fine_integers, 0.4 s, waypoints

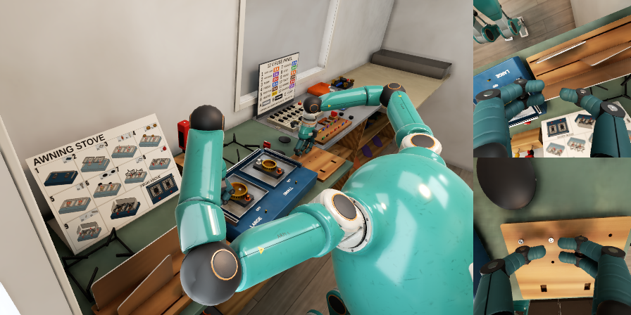R 525 -258 33, 1 0 -100, 13 -99 0, 16, tips 0 -17 129, 12 16 130, -12 17 131. L 331 391 224, 0 0 -100, 25 97 0, 20, tips 0 19 129, 12 -18 131, -12 -18 131. Base. Camera -137 725 752, 62 -56 -55, -64 -76 5
52540,-25810,3256,31308,2083,162,1649,0,-1745,12934,1152,1564,13050,-1151,1664,13051,33060,39131,22438,4001,31145,-33,2041,0,1919,12935,1151,-1839,13069,-1151,-1823,13077,0,0,0

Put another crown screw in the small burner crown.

52595,-25731,1361,31308,2078,149,1741,0,-1757,12939,1151,1495,13074,-1151,1636,13037,33060,39129,22434,4000,31147,-34,2051,0,1898,12938,1151,-1850,13062,-1151,-1865,13124,-6,-51,6
